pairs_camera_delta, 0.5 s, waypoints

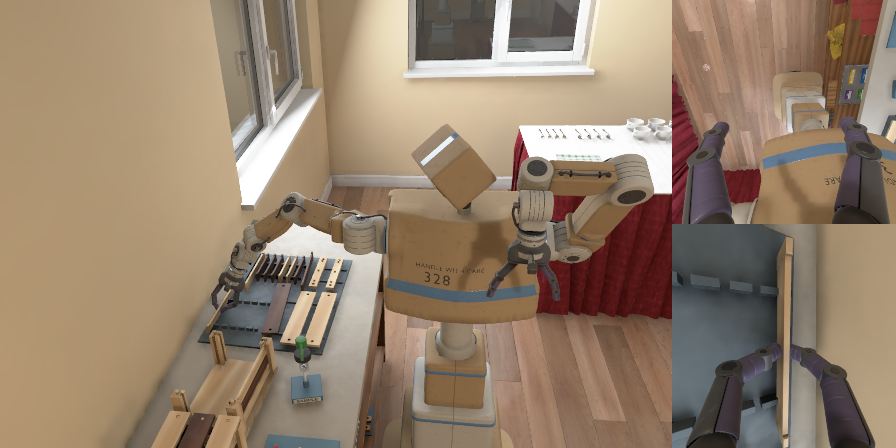R -409 296 1992, -43 85 31, -90 -44 -1, 1, tips 0 -9 145, 0 8 145. L 439 163 1320, 6 86 50, -98 -3 17, 126, tips 0 75 146, 0 -74 147. Base. Camera 1271, -6 -86 -50

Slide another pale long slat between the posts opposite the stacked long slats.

R: position x=-3 y=-20 z=-12 rotation rx=+0.6 ry=+0.2 rz=-0.4 grip=-1 thumb thumb_x=+0 thumb_y=+27 thumb_z=-16 index index_x=+0 index_y=-36 index_z=-25 | L: position x=+0 y=+0 z=+0 rotation rx=+0.1 ry=+0.0 rz=+0.0 | base forward=+0 left=+0 turn_left=+0.0
